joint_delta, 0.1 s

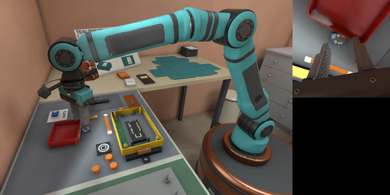R joints -36 29 72 0 79 139, 770 520 52, 0 0 -100, 97 -22 0, 36. Base. Camera 414 875 395, 28 -83 -49, -94 -33 2

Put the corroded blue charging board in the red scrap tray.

R500489522500489622500
